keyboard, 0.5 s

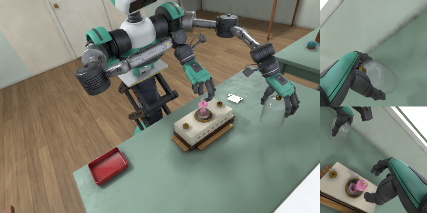R 89 472 604, -1 100 0, 56 1 -83, 55, tips 15 12 124, 24 82 125, 6 81 125, -10 40 66, -21 39 59. L 362 559 567, 0 100 1, -58 -1 82, 82, tips 14 3 125, 21 -94 125, 4 -94 125, -12 -89 122, -28 -90 109. Base. Camera 674, -11 64 76, 99 16 0

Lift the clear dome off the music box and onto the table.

R> f1 L> d12 f27 s1 x15
